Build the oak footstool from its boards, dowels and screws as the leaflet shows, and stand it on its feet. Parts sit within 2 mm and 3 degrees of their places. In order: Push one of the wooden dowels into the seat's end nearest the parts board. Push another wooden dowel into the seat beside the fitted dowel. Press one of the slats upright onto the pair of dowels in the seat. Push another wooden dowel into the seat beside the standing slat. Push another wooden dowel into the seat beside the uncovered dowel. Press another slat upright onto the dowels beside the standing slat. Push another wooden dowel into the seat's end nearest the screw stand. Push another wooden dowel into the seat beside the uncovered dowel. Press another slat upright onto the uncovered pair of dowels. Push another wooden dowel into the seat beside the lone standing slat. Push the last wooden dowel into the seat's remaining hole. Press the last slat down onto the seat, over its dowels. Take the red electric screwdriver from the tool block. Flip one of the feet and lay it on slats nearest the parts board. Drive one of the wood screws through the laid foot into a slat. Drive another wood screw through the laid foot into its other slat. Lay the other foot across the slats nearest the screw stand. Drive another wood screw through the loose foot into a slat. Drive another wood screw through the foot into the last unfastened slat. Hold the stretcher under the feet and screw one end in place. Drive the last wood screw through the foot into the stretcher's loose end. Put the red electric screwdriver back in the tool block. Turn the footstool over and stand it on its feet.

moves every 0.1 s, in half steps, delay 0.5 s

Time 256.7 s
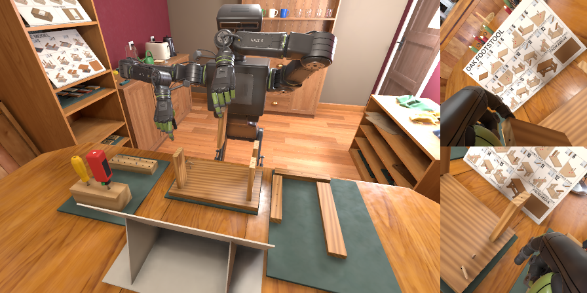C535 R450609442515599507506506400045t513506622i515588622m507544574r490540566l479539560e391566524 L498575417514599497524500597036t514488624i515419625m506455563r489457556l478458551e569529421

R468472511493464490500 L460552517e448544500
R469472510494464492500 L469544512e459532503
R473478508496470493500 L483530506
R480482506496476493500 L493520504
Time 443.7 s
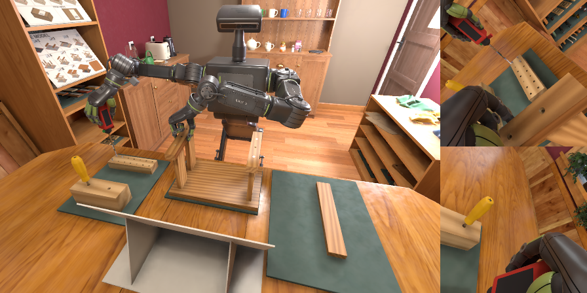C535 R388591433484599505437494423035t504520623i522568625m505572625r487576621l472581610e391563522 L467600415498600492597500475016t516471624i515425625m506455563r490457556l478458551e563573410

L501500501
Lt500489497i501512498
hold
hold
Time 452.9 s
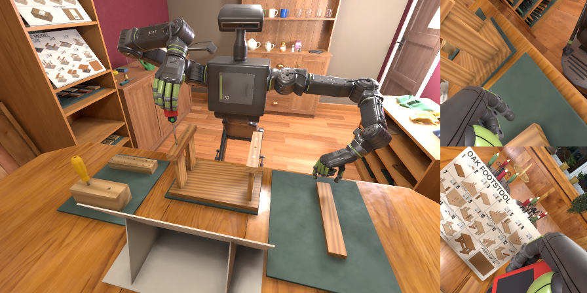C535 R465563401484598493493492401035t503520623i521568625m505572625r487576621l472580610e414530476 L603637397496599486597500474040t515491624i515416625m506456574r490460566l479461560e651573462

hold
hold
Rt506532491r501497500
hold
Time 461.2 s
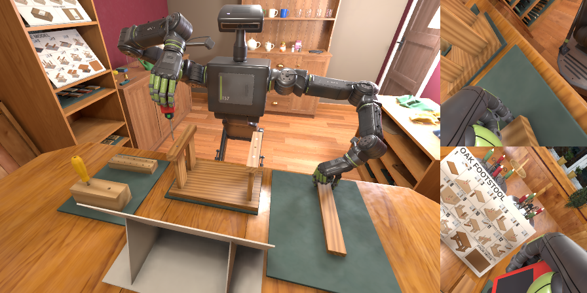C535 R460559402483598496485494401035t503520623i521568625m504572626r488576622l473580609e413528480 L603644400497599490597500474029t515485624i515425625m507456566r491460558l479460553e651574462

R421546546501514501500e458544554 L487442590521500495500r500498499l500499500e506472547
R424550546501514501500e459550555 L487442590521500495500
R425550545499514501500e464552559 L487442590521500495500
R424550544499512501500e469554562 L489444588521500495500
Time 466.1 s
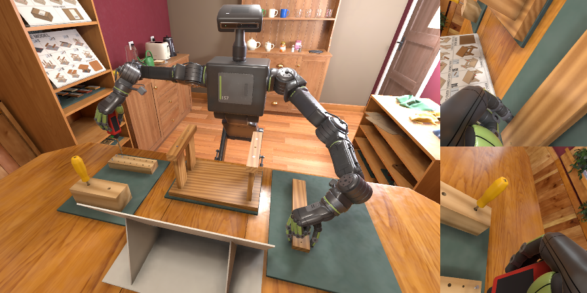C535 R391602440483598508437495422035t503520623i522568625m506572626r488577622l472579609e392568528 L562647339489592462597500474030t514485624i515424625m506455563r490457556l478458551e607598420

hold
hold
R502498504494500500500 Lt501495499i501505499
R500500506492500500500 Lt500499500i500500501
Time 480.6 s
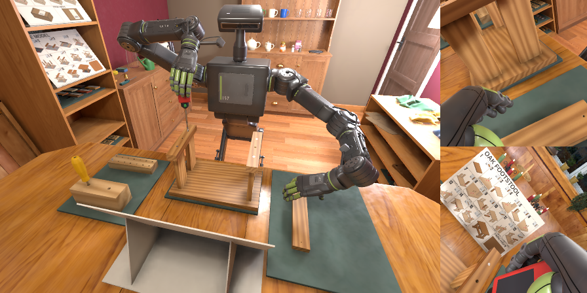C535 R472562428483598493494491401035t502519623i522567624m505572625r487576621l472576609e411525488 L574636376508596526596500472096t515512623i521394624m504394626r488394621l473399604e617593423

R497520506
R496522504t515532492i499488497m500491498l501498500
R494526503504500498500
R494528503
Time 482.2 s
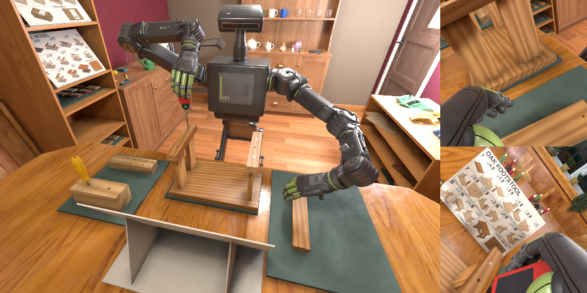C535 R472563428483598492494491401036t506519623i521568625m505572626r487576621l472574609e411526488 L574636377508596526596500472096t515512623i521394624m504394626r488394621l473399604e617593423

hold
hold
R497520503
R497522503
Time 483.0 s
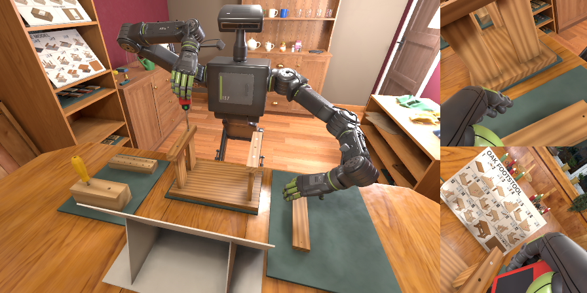C535 R472564428483598493494491401036t506519623i522568625m505572626r487576621l472574609e411526487 L574636376508596526596500472096t515512623i521394624m504394626r488394621l473399604e617593423

R494522503
R496522502
R496522502
R496522502
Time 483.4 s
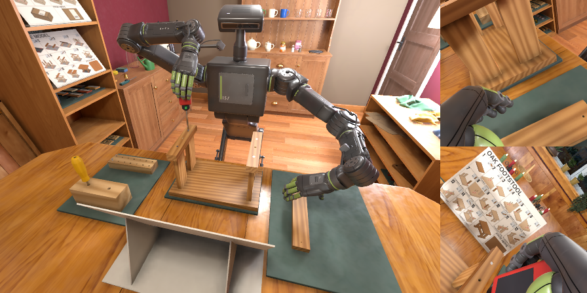C535 R472564428483598492494491401036t506519623i521568625m505572626r487576621l472574609e411526487 L574636377508596526596500472096t515512623i521394624m504394626r488394621l473399604e617593423

R496522502
R496522502
R496522502
R496524502
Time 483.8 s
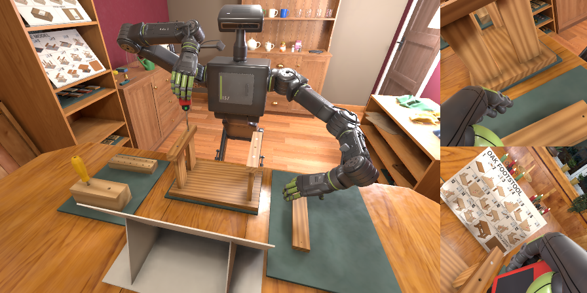C535 R472564428483598492495491401036t505520623i522568625m505572626r487576621l472574609e411526487 L574636377508596526596500472096t515512623i521394624m504394626r488394621l473399604e617593423

hold
hold
hold
R494524503
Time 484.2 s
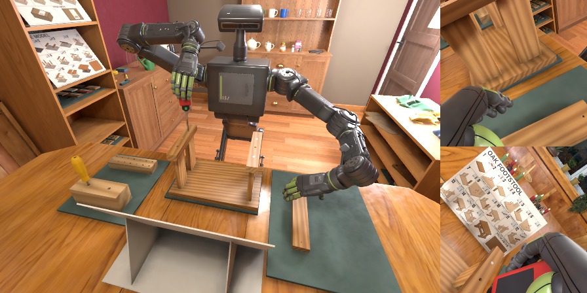C535 R472565428483598492495491401036t505520623i522568625m505572626r487576621l472574609e411527487 L574636377508596526596500472096t515512623i521394624m504394626r488394621l473399604e617593423

hold
hold
hold
hold
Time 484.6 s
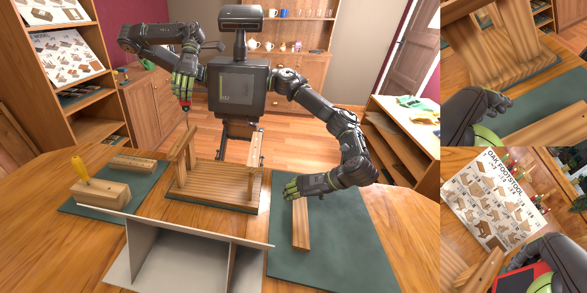C535 R472565428482598492495491401035t505520623i522568625m505572626r487576621l472574609e411527487 L574636377508596526596500472096t515512623i521394624m504394626r488394621l473399604e617593423

hold
hold
hold
hold
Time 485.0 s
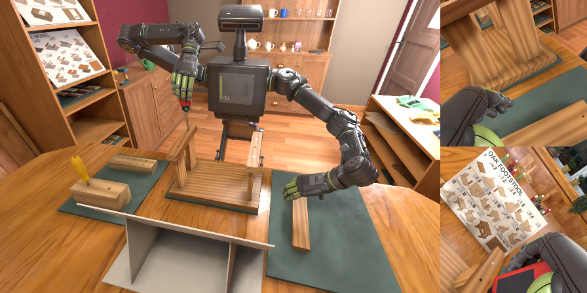C535 R472565428483598492495491401035t503520623i522567625m505572626r488577621l472574609e410527487 L574636377508596526596500472096t515512623i521394624m504394626r488394621l473399604e617593423

R494504500
R496486499
R497468497e507484507
R500460500t507532491i499485496l500499500
R502470504t503532491i499483495
Rt502531490
hold
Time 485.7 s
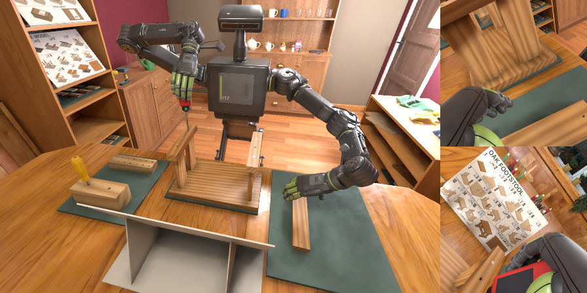C535 R472564428483598494495493400036t508519624i522569625m505572626r487575621l472574609e411527487 L574636376508596526596500472096t515512623i521394624m504394626r488394621l473399604e617593423

Rt501531491l501499500
hold
Rt501531491
hold
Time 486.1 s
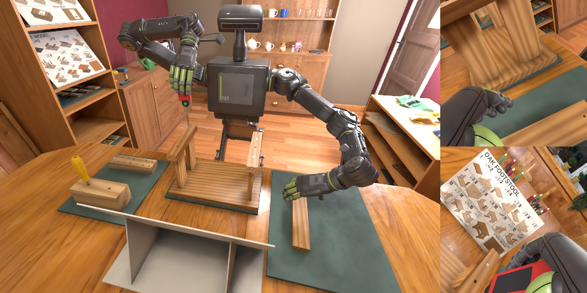C535 R472559428483598494494493400036t510520624i522570625m505572626r488575621l472574609e412524488 L574636376508596526596500472096t515512623i521394624m504394626r488394621l473399604e617593423

Rt501531490m500490496
hold
hold
Rt501531491r501497500
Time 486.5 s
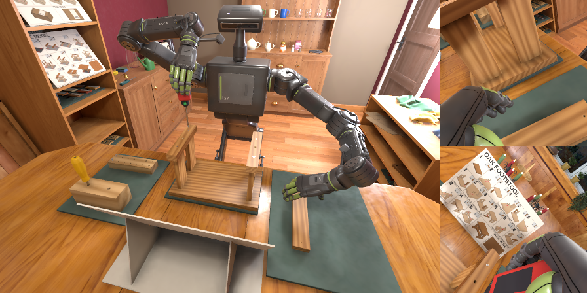C535 R472559428483598494494493400036t508520624i522570625m505572626r487575621l473573609e412524488 L574636376508596526596500472096t515512623i521394624m504394626r488394621l473399604e617593423

hold
hold
hold
hold
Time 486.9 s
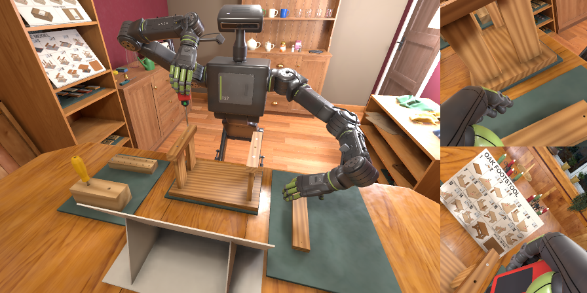C535 R472559428483598494494493400036t506520624i522569625m505572626r487576621l473573609e412524488 L574636376508596526596500472096t515512623i521394624m504394626r488394621l473399604e617593423

hold
hold
hold
hold
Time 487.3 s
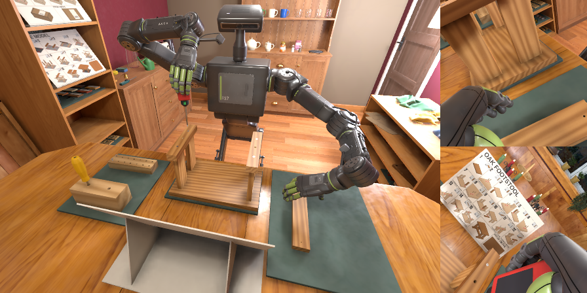C535 R472559428483598494494493400035t504520623i522568625m505572626r488576622l473573609e412524488 L574636376508596526596500472096t515512623i521394624m504394626r488394621l473399604e617593423

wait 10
R476492499500510500500 L496520502501502501500t500494501i500505501m500503499r500504500l500504502
R450488497500520500500t502531490i499486495m500490497l499499500 L494542500t500483501i500516501m500511499r500512500l500511505
R432486497500528500500 L494548500i500515501m500512500r500512500l500511504
R423486497500532500500 L497536500t500488500i500512500m500513500r500512500l500505502
R414494499500532500500e478516526 L499520501i500505500m500506500r500505500l500502501
R407506503500530500500t503531491i499486496l501498500e473524532 L500504503i500503500m500505500r500505500
R407522506501522501500e466538534 Lm500504500r499504500
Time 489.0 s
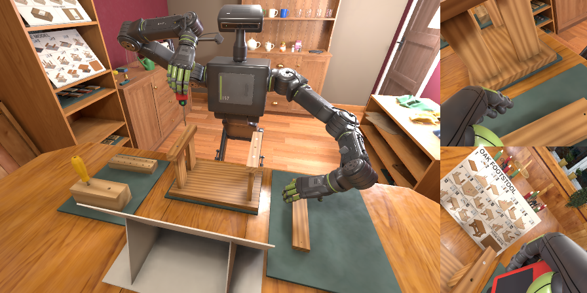C535 R467558427483598495486493401035t504520623i522568625m505572626r488576622l472573609e411525490 L573641376507596527596501471089t515505624i521402625m504399625r488399622l473405607e615595423

R413536509501516501500e463548537 Lr499505500
R414542510499514501500e465552541 Lr499504500
R415542511499512501500e466554542 Lr499504500
R417544510500510500500e472554542 Lr500504501
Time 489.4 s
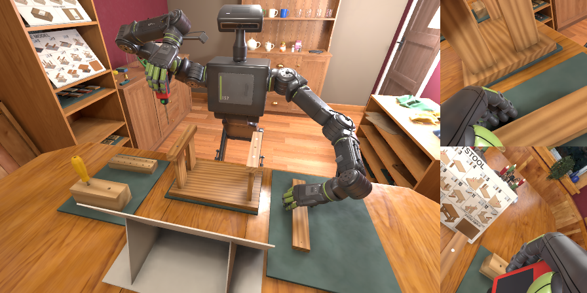C535 R448558427483599500463493407035t503520623i521568625m505572626r488576622l472572609e405529496 L573646376507596527596501471066t515493624i521413625m504410625r488409621l473411609e614596423

R417544510500510500500e476554543
R415544511499512501500e480554542
R418544511499512501500e484550540 Lr500501500
R417544510499512501500e489546539
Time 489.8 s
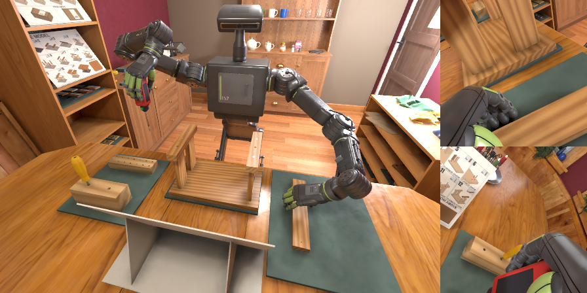C535 R429567429483598502454493412035t503520623i521568625m505572626r488576622l472571609e397541505 L573646376507596527596501471064t515493624i521414625m504414625r487413621l473411609e614597423

R417542510499512501500
R418542511499510501500 Lr500499500
R420546510500510500500
R435548508500510500500
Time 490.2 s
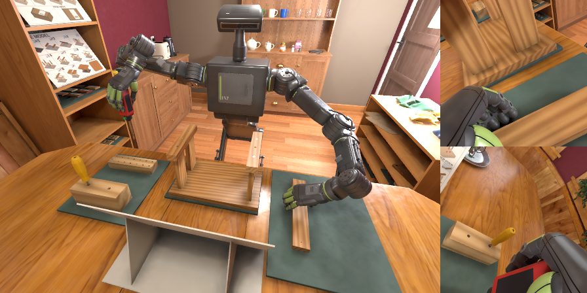C535 R410578431483599503446493416035t503520623i521568625m505572626r488576622l472571609e393553514 L573646376507596527596501471064t515493624i521414625m504414625r487415622l473411609e614597423

R451550506
R470548505499502501500
R486540503 Lr500499500
R496520502t504531491r500496499l499499500 Lr500498500
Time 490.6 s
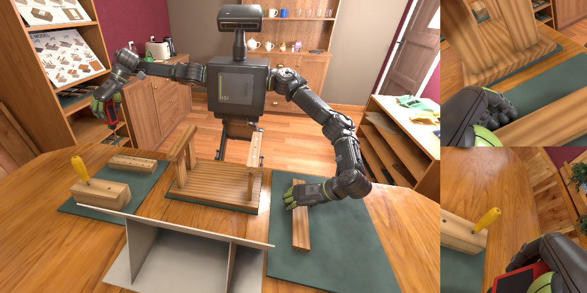C535 R391589433484599504440493421035t503520623i521568625m505572626r488576622l472571609e391562522 L573646376507596527596501472064t515493624i521414625m504414625r487414622l473411609e614596423

R501502501
R504496501
hold
Rl501498500
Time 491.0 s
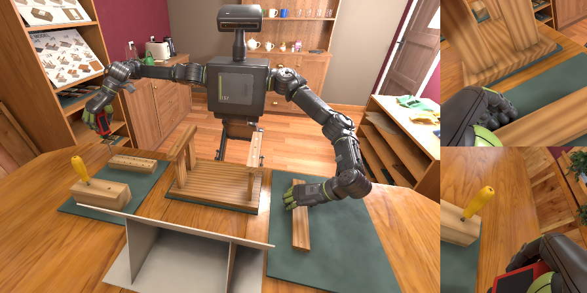C535 R383601434484599505437493422035t503520623i521568625m505572626r488576622l472571609e392567526 L573646376507596527596501472064t515493624i521414625m504414625r488414621l473411609e614596423

hold
R503494500 Lr500498501
R506494500
R506494500
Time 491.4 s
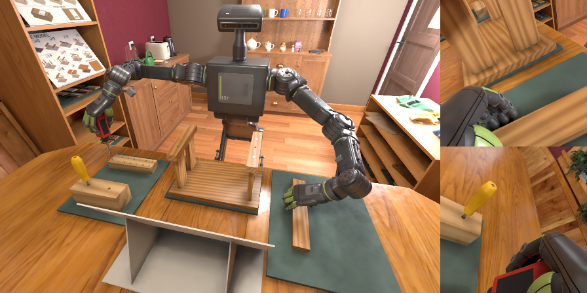C535 R383602434483599504437493422035t503520623i521568625m505572626r488576621l472569609e392567526 L573646376507596527596501472064t515493624i521414625m504414625r488414621l473411609e614596423

Lr499498500
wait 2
R499496507501502501500 Lr499498500
R496496513
R498496511
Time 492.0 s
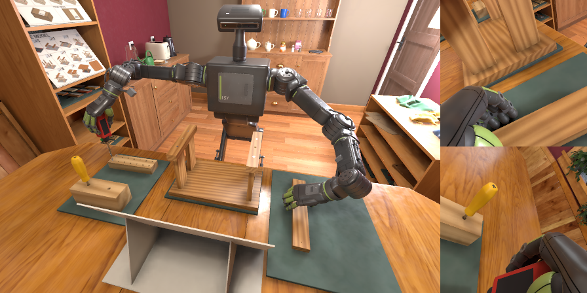C535 R383602433483599504437493422035t503520623i521568625m505572626r488576621l472568609e392567526 L573646376507596527596501472064t515493624i521414625m504414625r488413622l473411609e614596423

hold
Lr500498500
hold
Lt500495500i500505500m500505500r500504500l500503500
Lr500505500
Lt500495500i500505500m500505500l500503500
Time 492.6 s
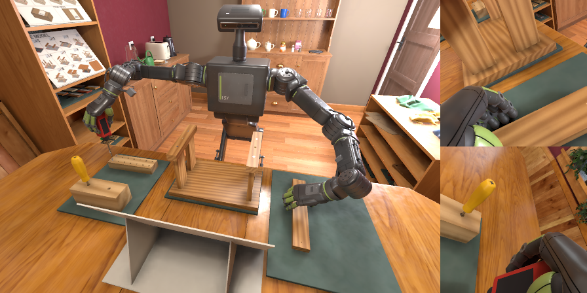C535 R382602435483598505437493423035t503520623i521568625m505572626r488576621l472568609e392568527 L573646376507596527596501472064t515493624i521414625m504414625r487413622l473411609e614596423

Lt499496500i500505500m500505500r500505500l500504500
Lt499496500i500505500m500505500r500505500
Lt500496500i500505500m500505500r500505500l500503500
Lt500496500i500505500m500505500r500505500l500503500
Lt500495500i500503500m500501500r500508500l500507500
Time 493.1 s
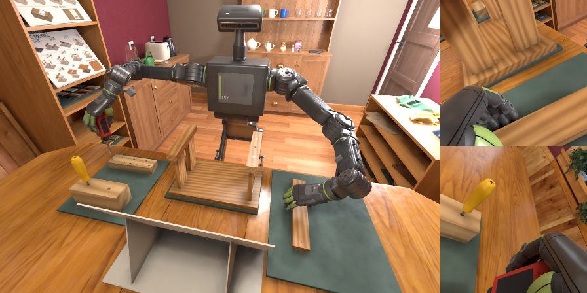C535 R382602435483598505437493423035t503520623i521568625m505572626r488576621l472568609e392568527 L572646376507596527596501471054t516488624i521419625m504419625r488416622l473415609e614597423

Lt501482497i500508499m500503499r500506500
Lt502470493i500514497m500506498r500503500
Lt503468492i499516497m500508498l500500499
Lt502468491i499518496m500511498
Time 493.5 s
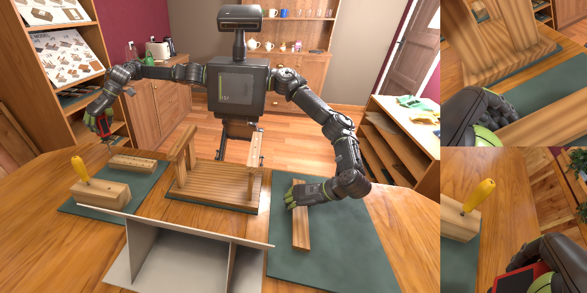C535 R382602435483598505437493423035t503520623i521568625m505572626r488576621l472568609e392568527 L572646376507596527596501471047t515486624i521423626m504423625r488421621l473419610e614597423

Ll500502500
Li500519496l500503500
hold
L501496501
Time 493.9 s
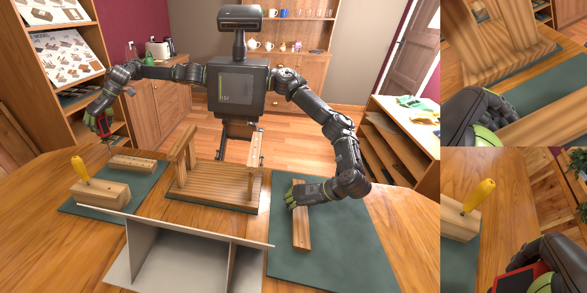C535 R382602435483598505437493423035t503520623i521568625m505572626r488576621l472568609e392568527 L573646376507596527596501471044t515483624i521424626m504424625r488423622l472424609e614596423

R501498501 L501474501
R500500500 L503448500
R499502501 L501430501
R499502501 L500422503500496500500
R497502503t505531491i500486496r499496500l501500500 L499412501500490500500m500511497r500504499l500502500
R499502501 L497402503500486500500e517462499
R501502501 L496396504500482500500e518458501
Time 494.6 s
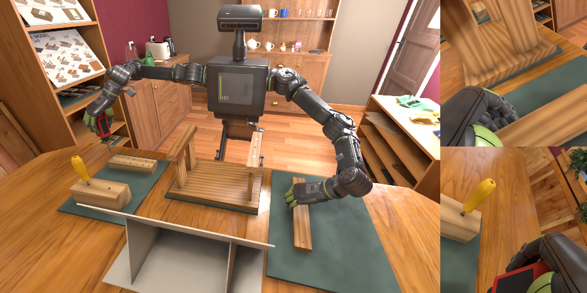C535 R382602435483598505437493423035t503520623i521568625m505572626r488576621l472568609e392568527 L573641376508596527596500471044t516483624i521424626m504424626r488423622l472425609e615595423

R501502501 L497394506499480499500
R503504503 L495396506499476499500
R503506503 L495400506499470501500
L493422507499466501500t500468491
